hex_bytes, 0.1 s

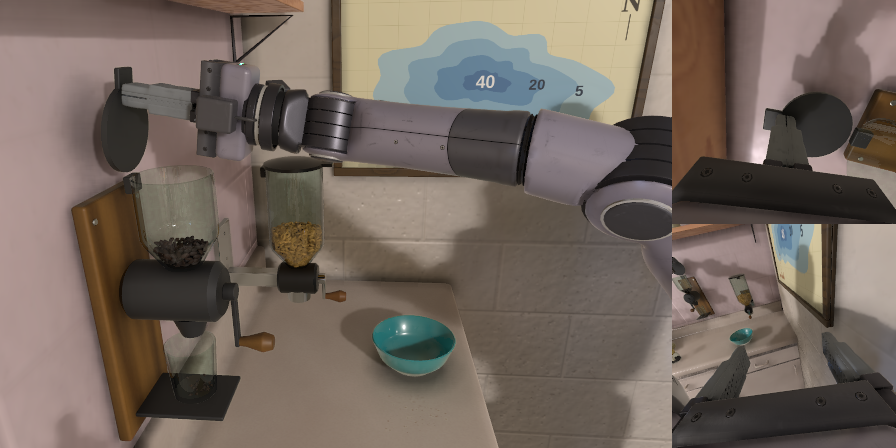R 798 232 981, -95 18 25, 26 1 97, 94. L -210 47 531, -98 -16 8, -16 99 1, 0. Camera 1494, 0 34 94, 100 1 0

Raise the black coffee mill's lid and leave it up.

8008008008008008000007F980683D800800800F25
